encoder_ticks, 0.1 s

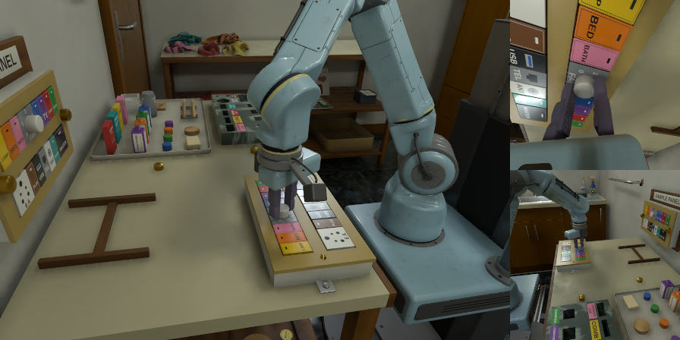R joints -150 -27 -112 114 -49 69 92, 445 148 56, -1 0 -100, 87 50 -1, 23. Torso joints 322. Camera 576 600 388, -17 -86 -48, -98 19 2
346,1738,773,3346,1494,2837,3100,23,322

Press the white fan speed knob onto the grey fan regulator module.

340,1730,765,3355,1489,2822,3114,14,321
